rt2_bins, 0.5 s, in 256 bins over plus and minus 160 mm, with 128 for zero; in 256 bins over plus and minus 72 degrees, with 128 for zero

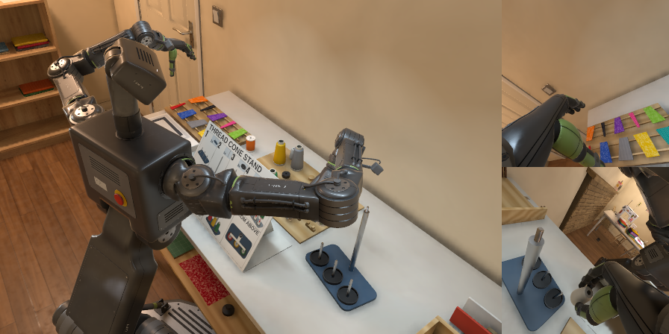R 334 -407 174, 0 1 -100, -100 4 0, 23, tips 15 27 124, 24 65 126, 6 65 125, -10 43 56, -22 42 51. L 543 370 330, 26 0 -96, -96 1 -26, 96, tips 15 12 123, 21 -106 124, 4 -106 125, -13 -107 122, -28 -104 102. Base. Camera -474 -771 1008, 62 49 -61, 63 -78 2

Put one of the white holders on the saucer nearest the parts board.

0 119 112 91 128 128 133 233 128 128 128 128 128 128 128 128 128 128 128 128 128 128 128 128 128 128 128 128 128 0 128 128 128 128 128 128 128 128 128 128 128 128 128 128 128 128 128 128
